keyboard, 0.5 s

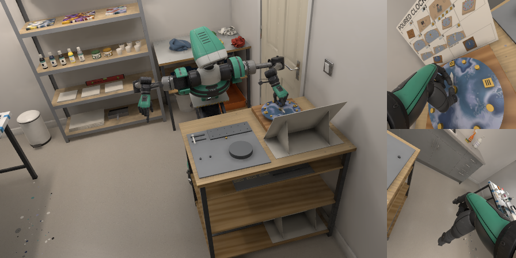R -408 1068 1649, 0 100 0, -14 0 -99, 70, tips 15 -12 123, 16 102 125, 6 44 74, -10 40 66, -22 39 60. L 426 1150 1737, 0 100 0, -50 0 87, 0, tips 17 -35 104, 19 -56 105, 7 -44 64, -10 -42 57, -22 -42 52. Base. Camera 1246, -7 59 81, 99 12 0

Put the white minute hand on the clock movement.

R> x1 L> a98 r4 s22 e17 z13 thumb 0 6 2 index -1 -7 2 middle 0 1 9 ring 0 1 5 little 1 3 6
